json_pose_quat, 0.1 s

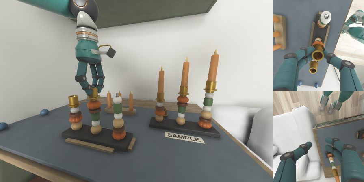R 391 -70 294, 1 -1 -100, -36 93 -1, 34, tips 0 -26 146, 12 25 147, -12 25 147. L 273 385 192, 0 0 -100, -77 -64 0, 19, tips 0 19 144, 12 -18 146, -12 -18 146. Base. Head 46 11. Camera 170 67 247, 68 70 -19, 72 -70 0
{"right": {"position": [0.391, -0.070, 0.294], "rotation": [0.003, -0.185, 0.983, -0.004], "gripper": 0.034, "thumb": [0.000, -0.026, 0.146], "index": [0.012, 0.025, 0.147], "middle": [-0.012, 0.025, 0.147]}, "left": {"position": [0.273, 0.385, 0.192], "rotation": [0.000, 0.905, -0.426, -0.002], "gripper": 0.019, "thumb": [0.000, 0.019, 0.144], "index": [0.012, -0.018, 0.146], "middle": [-0.012, -0.018, 0.146]}, "base": [0.000, 0.000, 0.000], "head": [0.800, 0.193]}

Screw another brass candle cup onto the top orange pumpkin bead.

{"right": {"thumb": [0.000, -0.026, 0.145], "middle": [-0.012, 0.025, 0.146]}, "left": {"position": [0.274, 0.386, 0.192], "rotation": [0.005, 0.802, -0.598, 0.001], "gripper": 0.004, "thumb": [0.000, -0.011, 0.128], "index": [0.012, 0.007, 0.134], "middle": [-0.012, 0.005, 0.136]}}
